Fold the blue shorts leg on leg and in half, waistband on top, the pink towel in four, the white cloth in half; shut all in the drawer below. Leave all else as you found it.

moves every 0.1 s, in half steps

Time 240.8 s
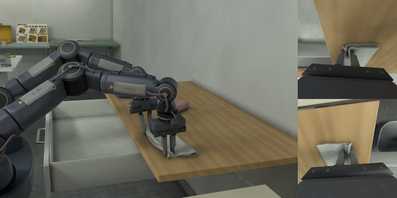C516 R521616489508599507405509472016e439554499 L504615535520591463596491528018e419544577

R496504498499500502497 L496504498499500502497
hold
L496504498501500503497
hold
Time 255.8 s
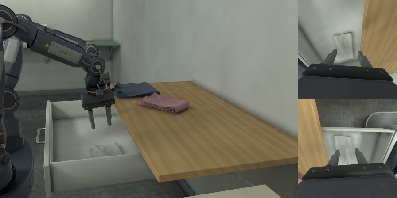C516 R460601512509599507408511462050e393509472 L454599581521596483598480508068e367519589

R504486470496488503500 L537486556527518500500
R504486469496488504500 L537488556527518500500
R504484469496490504500 L540488558527518500500
R504486469496490503500 L541490561525516499500
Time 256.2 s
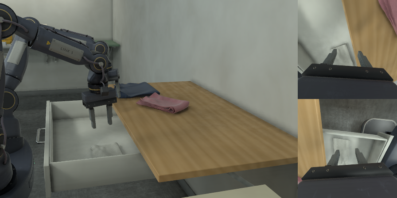C516 R462598506506600505411508455050e395508468 L463597594519598499598481490068e375522591

R505486467496488503500 L543492562528518498500
R504486466496488504500 L545494563528518498500
R505486467496490504500 L546494561528518498500
R504486469496490504500 L544494560527518500500
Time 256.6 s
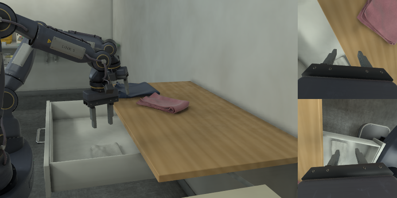C516 R463595499503600503415504447050e397507464 L472596607521597515595484474068e383526592

R505484467496488503500 L547494562527518500500
R506486465496488503500 L549496563526518497500e539530511
R506488465498486504500 L552498562521518493500
R505486467499480502500 L554502563516520490500
